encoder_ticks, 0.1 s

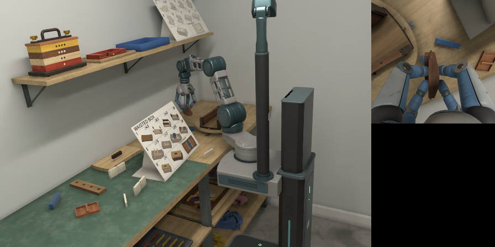R joints 37 -10 20 82 -5 73 -36, 580 -286 174, 7 -1 -100, 97 23 7, 27, tips 0 -22 156, 24 0 156, 0 24 157, -23 0 156. Torso joints 578. Base. Camera -485 1410 817, 50 -79 -35, -86 -51 -9
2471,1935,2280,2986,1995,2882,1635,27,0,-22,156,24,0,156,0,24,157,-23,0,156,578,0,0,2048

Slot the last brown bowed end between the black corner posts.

2546,1917,2192,3110,1969,2857,1443,12,0,6,139,-18,0,126,0,-19,124,18,0,126,578,0,0,2048
